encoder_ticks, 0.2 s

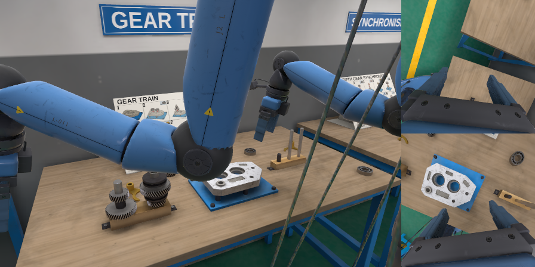R joints -17 -3 116 5 -102 165, 426 -92 195, 15 14 -98, 55 -84 -3, 94. L joints 61 4 109 -1 -96 -141, 289 598 207, 12 26 -96, 97 15 17, 92. Torso joints 845. Base. Camera -225 417 493, 86 -37 -35, -40 -92 -1
1858,2014,3365,2105,889,3926,94,2739,2097,3286,2035,953,444,92,845,0,0,2048

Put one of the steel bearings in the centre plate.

1967,1959,3386,2144,939,3846,72,2682,2039,3329,2035,1007,404,52,845,0,0,2048
